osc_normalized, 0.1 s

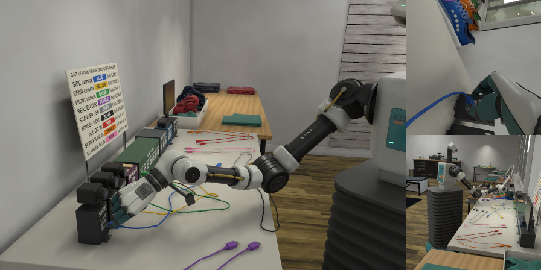R 680 -451 852, 46 -51 -72, 81 58 11, 2, tips 16 35 125, 16 60 125, 7 45 62, -10 43 56, -22 42 51. Base. Camera 975 269 1325, -61 -74 -28, -78 63 2

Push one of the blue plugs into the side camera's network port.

[0.003, 0.002, 0.003, -0.024, 0.027, 0.035, 0.99, 0.000, 0.000, 0.000, 0.000, 0.000, 0.000, 0.000, 0.000, 0.000, 0.000, 0.000, 0.000, 0.000, 0.000, 0.000, 0.000, 0.000, 0.000]
